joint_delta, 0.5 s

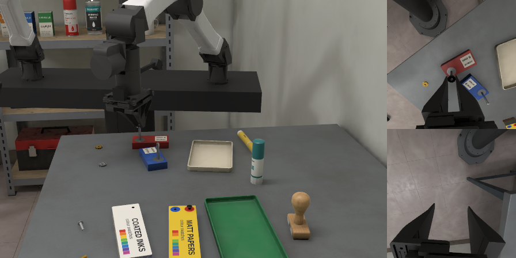R joints -1 28 92 61 89 3, 399 -304 879, -1 1 -100, 7 100 1, 75. L joints 25 50 58 72 90 7, 448 113 865, 0 0 -100, 31 95 0, 18. Camera 1525 306 1282, -93 -5 -37, -6 100 0

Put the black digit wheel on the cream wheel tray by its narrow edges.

L500496467538500500498
